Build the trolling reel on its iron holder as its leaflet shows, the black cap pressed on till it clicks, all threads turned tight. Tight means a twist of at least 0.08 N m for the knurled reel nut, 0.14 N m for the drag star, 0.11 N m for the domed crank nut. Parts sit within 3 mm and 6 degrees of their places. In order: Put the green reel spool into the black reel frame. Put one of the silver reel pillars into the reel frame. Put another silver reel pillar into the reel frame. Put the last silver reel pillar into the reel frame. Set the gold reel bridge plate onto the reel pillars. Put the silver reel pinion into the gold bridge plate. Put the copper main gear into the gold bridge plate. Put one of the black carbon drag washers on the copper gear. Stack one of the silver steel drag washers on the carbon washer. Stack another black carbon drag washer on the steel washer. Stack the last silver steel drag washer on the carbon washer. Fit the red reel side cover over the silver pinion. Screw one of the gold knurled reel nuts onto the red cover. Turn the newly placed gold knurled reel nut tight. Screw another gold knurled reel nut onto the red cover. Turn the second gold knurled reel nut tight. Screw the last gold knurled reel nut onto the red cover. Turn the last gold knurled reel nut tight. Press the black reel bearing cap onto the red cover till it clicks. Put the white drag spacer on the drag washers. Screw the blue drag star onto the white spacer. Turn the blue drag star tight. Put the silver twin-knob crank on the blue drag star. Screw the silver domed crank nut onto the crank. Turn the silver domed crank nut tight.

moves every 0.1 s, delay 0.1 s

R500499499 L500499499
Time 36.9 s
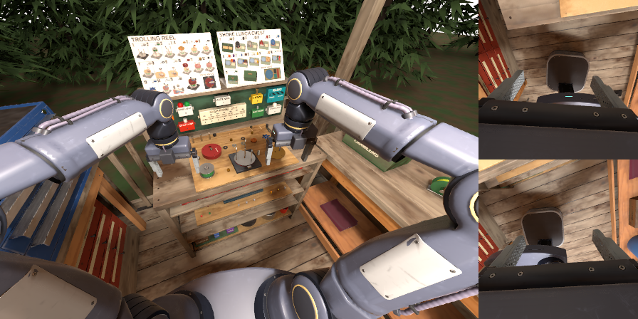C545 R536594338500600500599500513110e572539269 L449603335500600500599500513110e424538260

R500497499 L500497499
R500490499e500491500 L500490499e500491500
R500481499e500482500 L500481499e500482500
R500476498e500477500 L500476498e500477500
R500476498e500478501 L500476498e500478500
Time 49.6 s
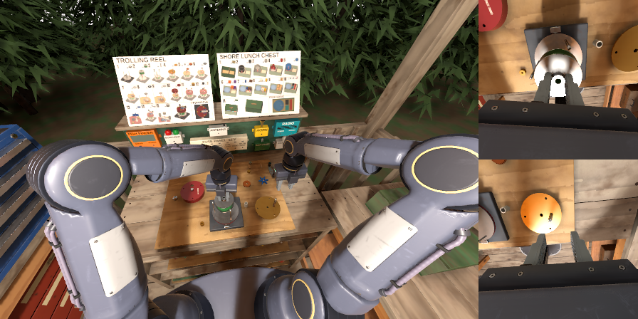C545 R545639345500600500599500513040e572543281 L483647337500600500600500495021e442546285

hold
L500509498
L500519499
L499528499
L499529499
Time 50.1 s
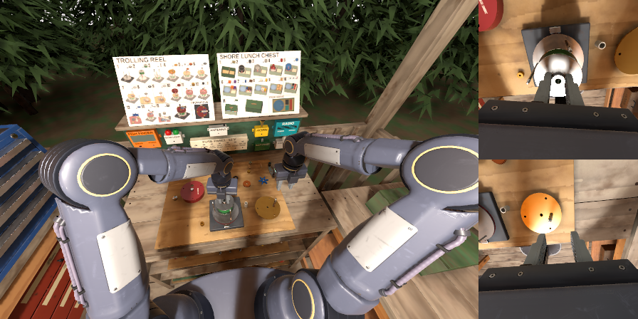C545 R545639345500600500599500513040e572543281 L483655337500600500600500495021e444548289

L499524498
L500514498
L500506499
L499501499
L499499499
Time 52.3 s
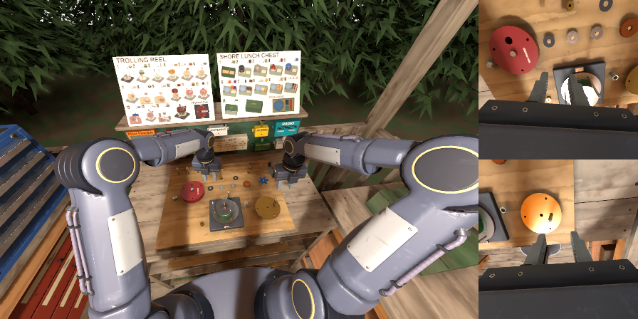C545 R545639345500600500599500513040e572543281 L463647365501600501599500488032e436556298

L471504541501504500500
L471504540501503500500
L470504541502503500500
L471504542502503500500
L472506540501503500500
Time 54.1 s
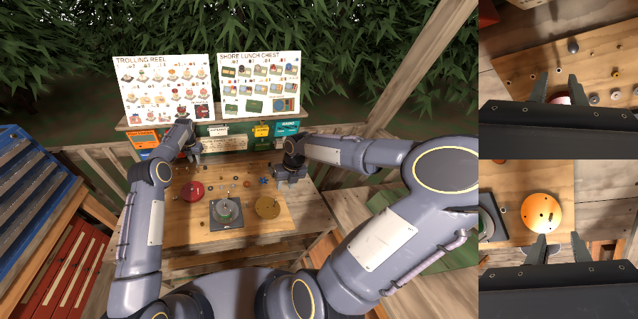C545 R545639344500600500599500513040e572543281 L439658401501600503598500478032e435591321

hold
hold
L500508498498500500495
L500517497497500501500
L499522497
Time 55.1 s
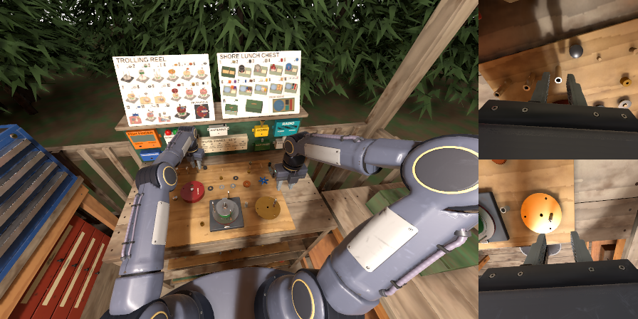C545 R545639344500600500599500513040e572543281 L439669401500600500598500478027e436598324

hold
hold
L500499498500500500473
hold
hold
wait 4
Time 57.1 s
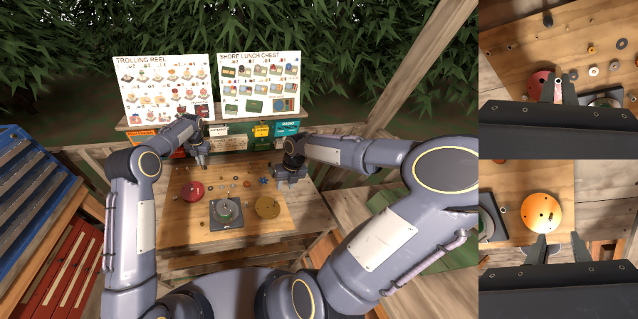C545 R545639344500600500599500513040e572543281 L455645384500600500598500478010e438566308

L534487460
L535487460
L534487461
L534487461
L534488461
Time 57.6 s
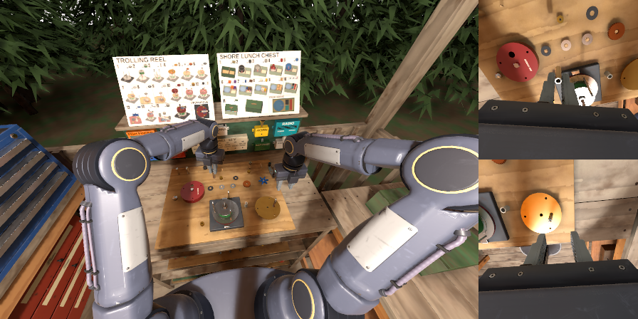C545 R545639345500600500599500513040e572543281 L471640366500600501598500478010e441555298

L532490464
L526495470
L518501479
L508504489
L503502495
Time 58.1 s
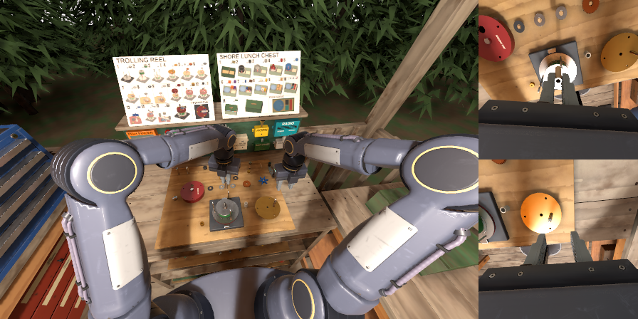C545 R545639345500600500599500513040e572543282 L486637349500600500598500478010e445548289

hold
hold
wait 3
L499500500
hold
hold
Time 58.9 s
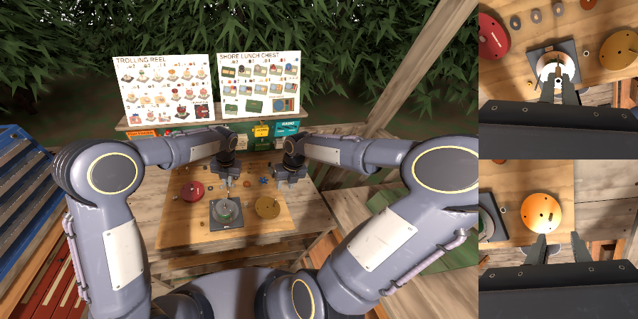C545 R545639345500600500599500513040e572543281 L487637348500600500598500478010e445548289

L499499499
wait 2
L499500498
L499501498
L499503498
L499504499
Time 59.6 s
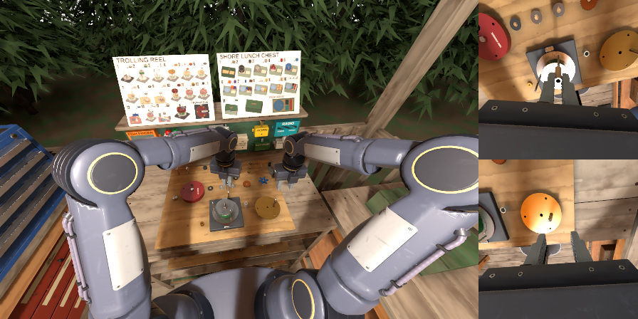C545 R545639345500600500599500513040e572543281 L486638348500600500598500478010e445548289

L500504499e497503505
L500504499e497503504
L499504498
L499503498
L499503499
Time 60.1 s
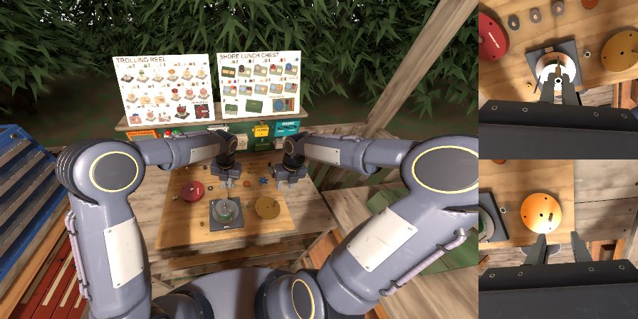C545 R545639345500600500599500513040e572543281 L486640348500600500598500478010e444549290

L499503499
L499504499
L499503499
L499502499
hold
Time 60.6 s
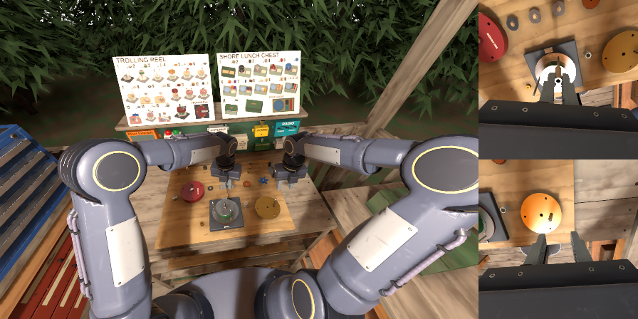C545 R545639345500600500599500513040e572543281 L486642348500600500598500478010e444549291

hold
hold
L499508499
L499518499
L499527499
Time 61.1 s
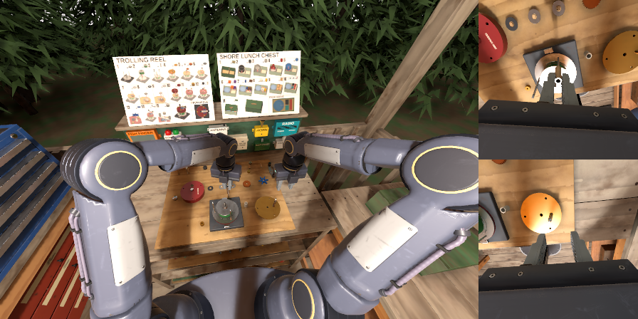C545 R545639345500600500599500513040e572543281 L486646348500600500598500478010e445550293

L499529499
L499529499
L499526499
L499521499
L499513499
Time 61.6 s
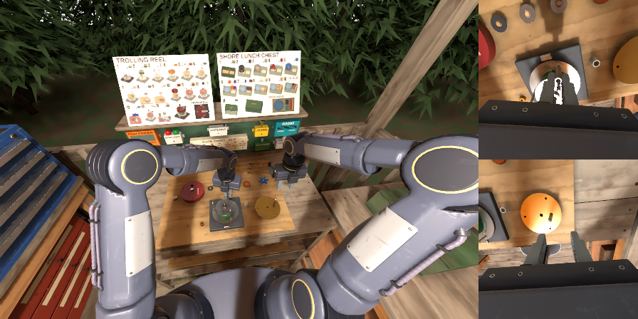C545 R545639345500600500599500513040e572543281 L486660348500600500598500478010e448555298

L499506498
hold
hold
L499500499500500500517
hold
hold
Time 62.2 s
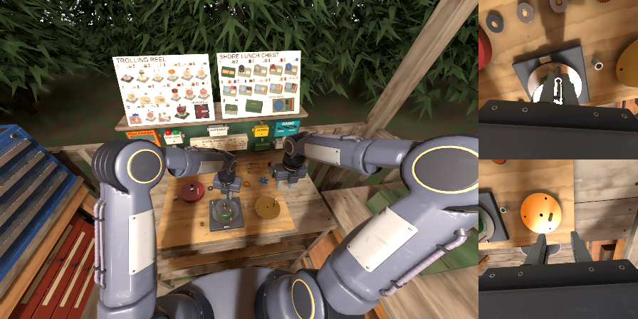C545 R545639345500600500599500513040e572543281 L486662348500600500598500478010e448556299

hold
L500499499
hold
L500490499
L500475499
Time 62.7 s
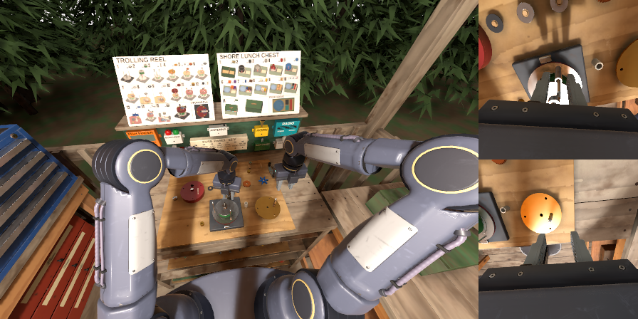C545 R545639345500600500599500513040e572543281 L486661348500600500598500478027e448555298

L499460500
L497451501
L489454508
L476467518
L464485528
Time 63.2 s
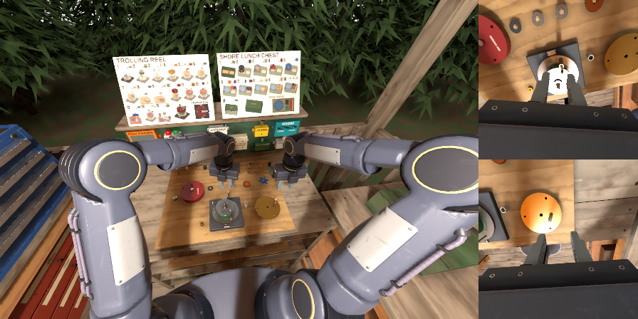C545 R545639345500600500599500513040e572543282 L483641351500600501598500478027e444550292

L458500533
L458510533
L458513532
L458512533
L457512534
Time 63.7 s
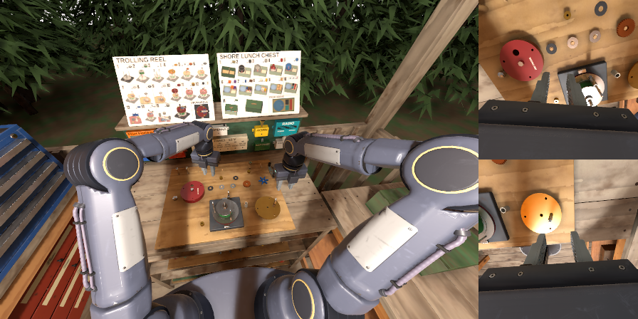C545 R545639345500600500599500513040e572543281 L460644370500600500598500478027e436558301

L458512533
L458512533
L458512534
L459512533
L460513532
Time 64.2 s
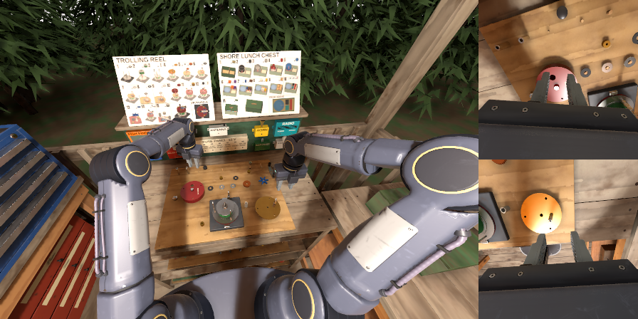C545 R545639344500600500599500513040e572543281 L438650389500600500598500478027e430574312

L463514529
L471515523
L481515515
L491511507
hold
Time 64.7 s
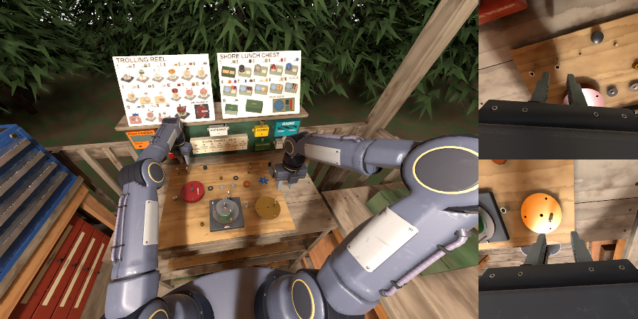C545 R545639344500600500599500513040e572543281 L425658399500600500598500478027e429593321

hold
hold
hold
hold
L501499498
hold
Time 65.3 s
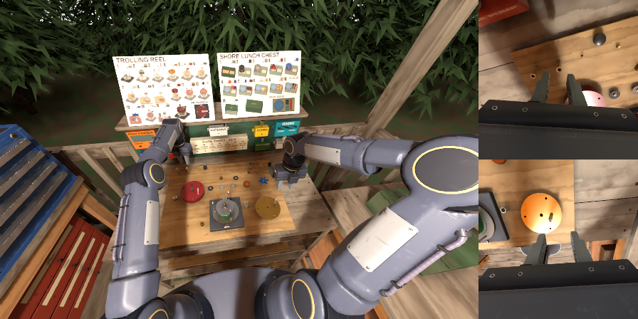C545 R545639344500600500599500513040e572543281 L425658399500600500598500478027e429593321

hold
hold
L500508499
L501517499
L500522498
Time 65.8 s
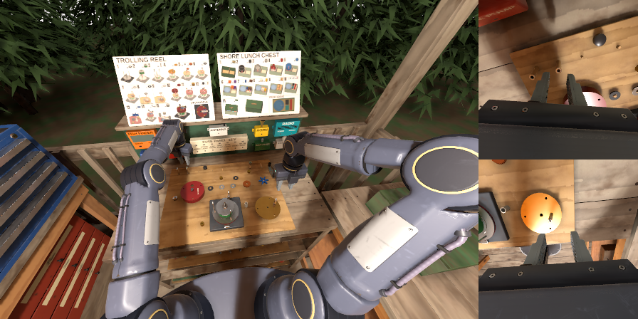C545 R545639344500600500599500513040e572543281 L426662400500600500598500478027e429594321

L500521498
L500516498
L500511499
L500504499500500500500
hold
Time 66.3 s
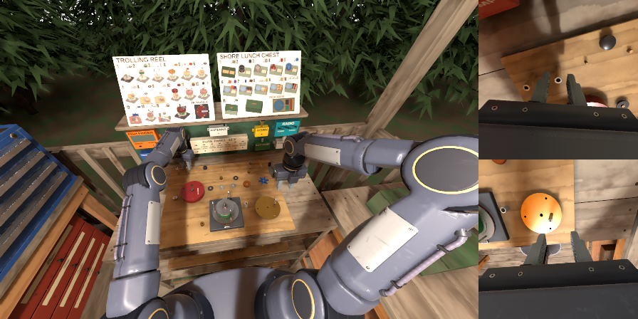C545 R545639344500600500599500513040e572543281 L426669399500600500598500478027e429597322

hold
hold
L500499499500500500473
hold
hold
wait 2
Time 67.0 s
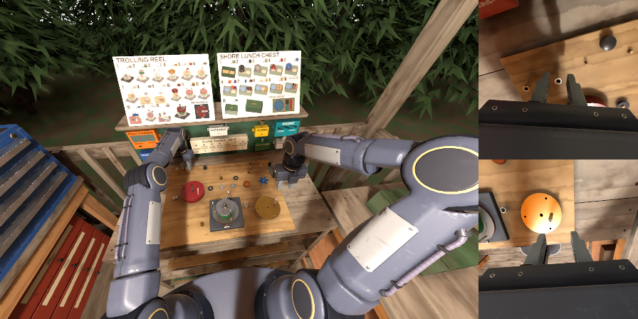C545 R545639344500600500599500513040e572543281 L426669400500600500598500478015e429597322

hold
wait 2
L500492498
L500477498
L503463495
L507456489
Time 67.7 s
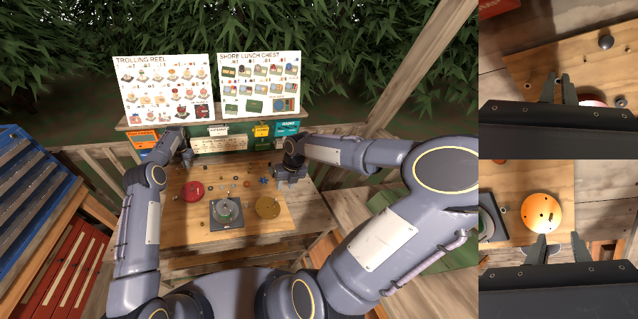C545 R545639344500600500599500513040e572543281 L426663399500600500598500478010e429593321

L513459479
L520468469
L525479462
L528485459
L529488458
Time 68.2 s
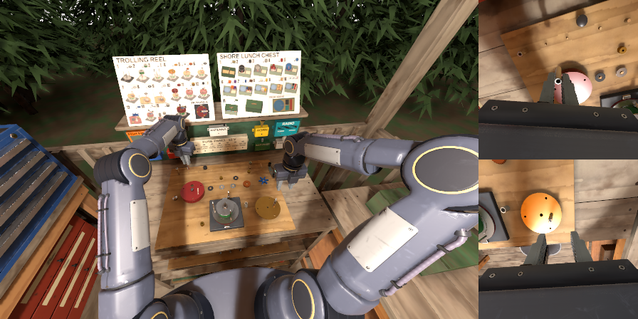C545 R545639344500600500599500513040e572543281 L435647386500600500598500478010e429568308

L530488457
L529488458
L529489459
L529489458
L529489458
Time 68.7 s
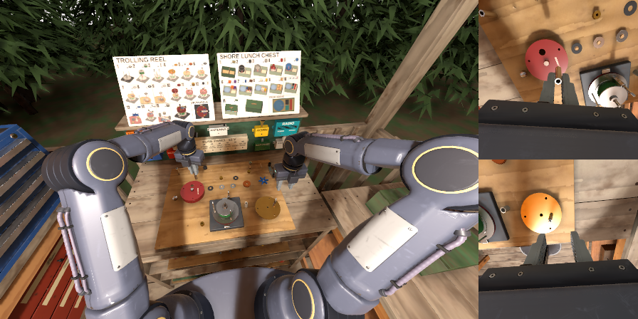C545 R545639345500600500599500513040e572543281 L451641364500600500598500478010e431552292

L528489459
L529488458
L527489460
L526492461
L521497469
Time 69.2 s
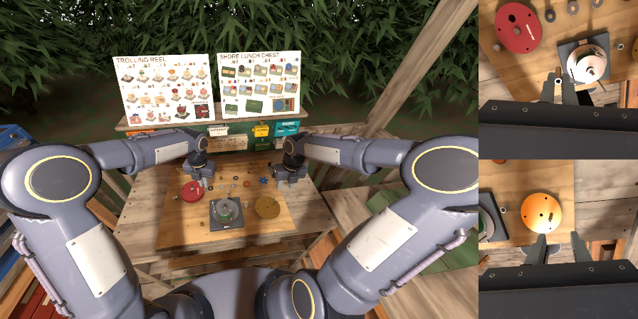C545 R545639345500600500599500513040e572543282 L465636343500600500598500478010e432543279

L515502478
L508504488
hold
hold
hold
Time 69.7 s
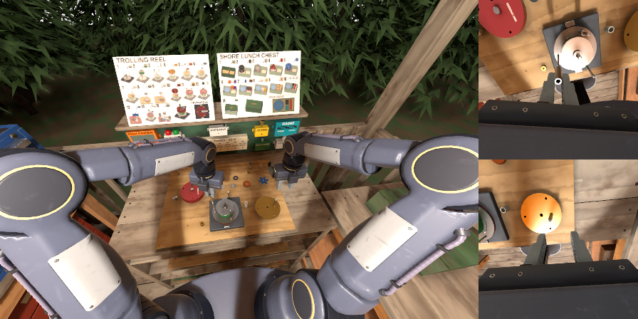C545 R545639345500600500599500513040e572543282 L471637335500600500598500478010e433542277

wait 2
L500500500
L500501500
L500503500
L500504499
L499504499
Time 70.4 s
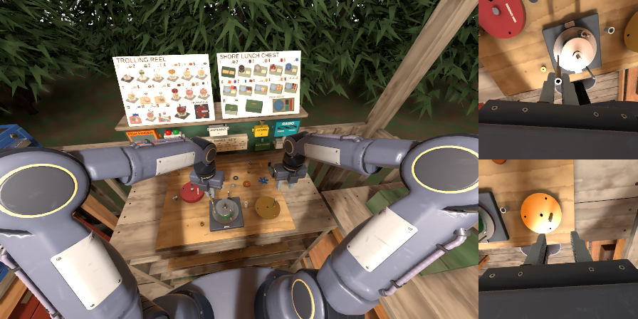C545 R545639345500600500599500513040e572543281 L471638335500600500598500478010e433542277

L499504499
L500504499
L500503498
L500503498
L499504499
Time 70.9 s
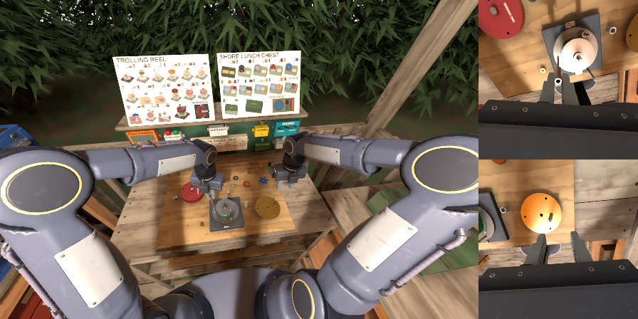C545 R545639345500600500599500513040e572543281 L471640335500600500598500478010e434543278

L499504499
L500504499
hold
hold
hold
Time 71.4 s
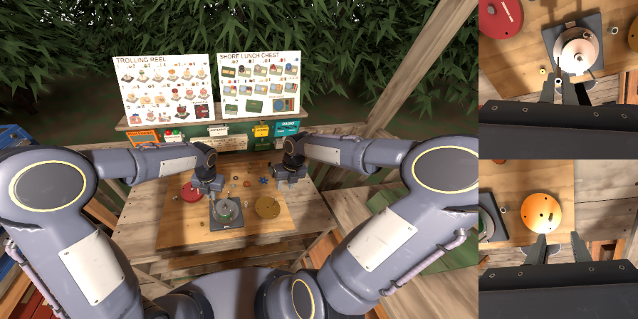C545 R545639345500600500599500513040e572543281 L471642335500600500598500478010e434543279

L499508499
L499518499
L500526499
L500529499501500500500e503509517
L499529499
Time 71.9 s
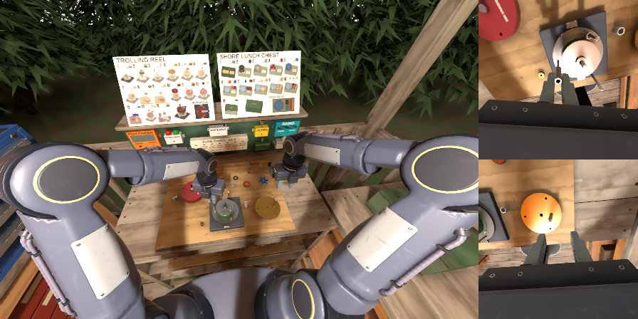C545 R545639345500600500599500513040e572543282 L471652335500600500598500478010e435546284

L499526499
L500521499
L500513499
L500506498
hold
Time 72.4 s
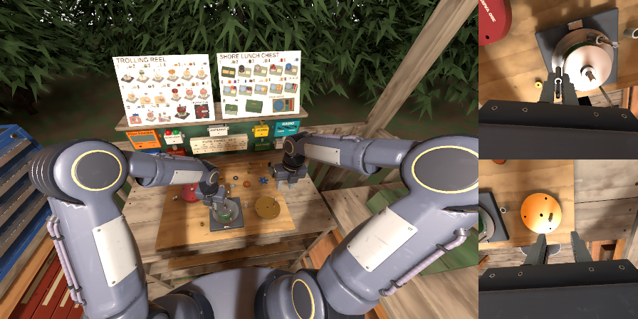C545 R545639345500600500599500513040e572543281 L471662335500600500598500478010e437549289

hold
L499500499500500500517
hold
hold
hold
hold
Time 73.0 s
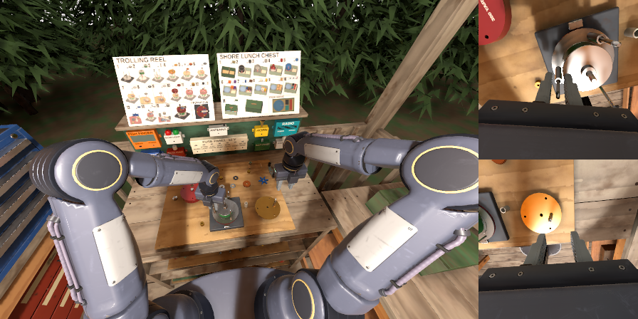C545 R545639345500600500599500513040e572543282 L471662335500600500598500478026e437549290

L500499499
L500491499
L500477499
L498463501
L495455504
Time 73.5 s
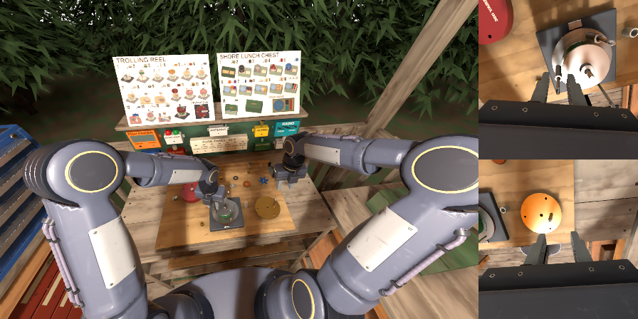C545 R545639345500600500599500513040e572543281 L471656335500600501598500478027e435546285

L487459512
L477473523
L468488532
L465500535
L464505536
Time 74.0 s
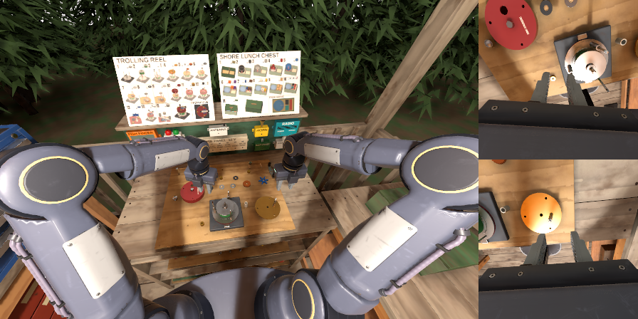C545 R545639345500600500599500513040e572543282 L460641347500600500598500478027e430547285

L464506536
L464506535
L464507536
L464507536
L464506537
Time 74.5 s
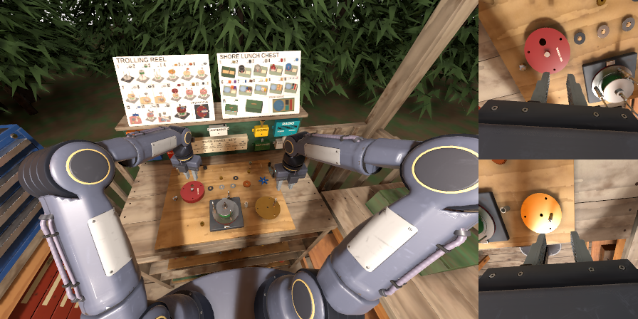C545 R545639345500600500599500513040e572543281 L442645366500600500597500478027e426557297

L465506536
L464506536
L464507536
L465507536
L467510534
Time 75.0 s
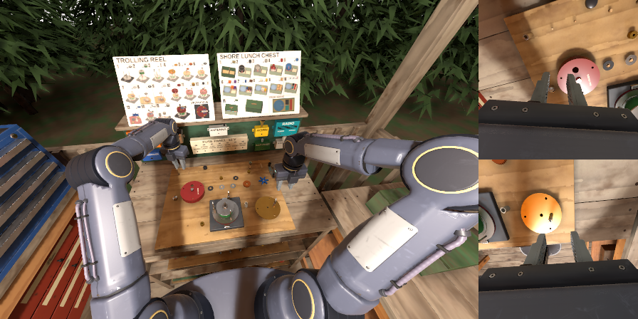C545 R545639345500600500599500513040e572543281 L423649386500600500598500478027e423574311

L471516530
L479519521
L489519511
L496512504
L499505500
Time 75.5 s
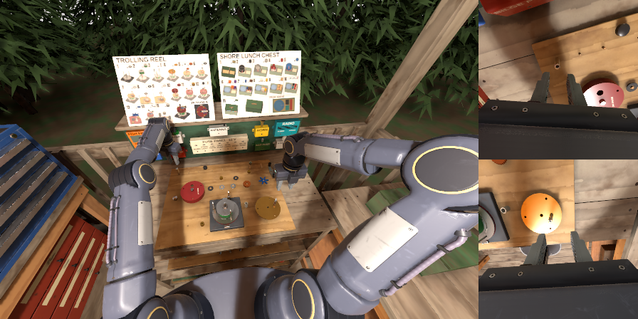C545 R545639344500600500599500513040e572543281 L412657397500600500598500478027e423594320

hold
hold
hold
L501508499
L501517499
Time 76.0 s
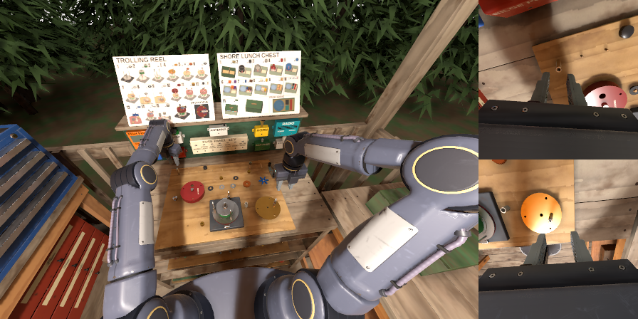C545 R545639344500600500599500513040e572543281 L412658398500600501598500478027e423594320

L500523499
L500521499500500500500
L500517498
L500511498
L500505499
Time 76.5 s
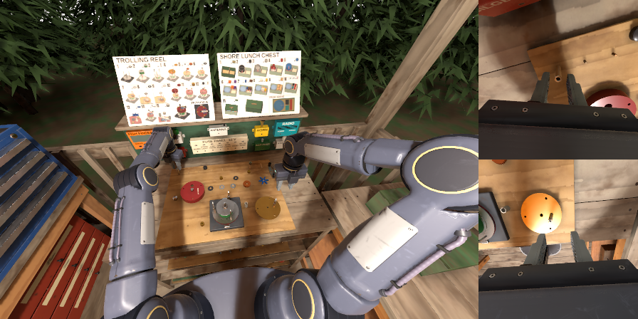C545 R545639344500600500599500513040e572543281 L412669398500600500597500478027e422598321

hold
hold
L500498498
hold
hold
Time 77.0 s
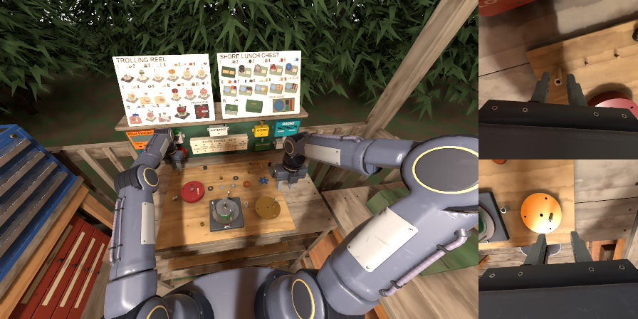C545 R545639344500600500599500513040e572543281 L412669398500600500598500478027e422598321

L500499499500500500473
hold
hold
hold
hold
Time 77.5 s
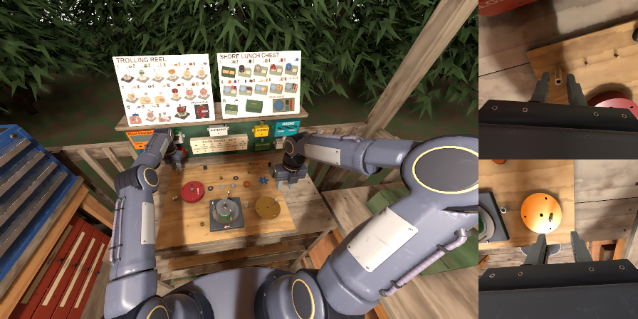C545 R545639344500600500599500513040e572543281 L412669398500600500598500478018e423598321

hold
L500497498
L500484498
L502469497
L508458492
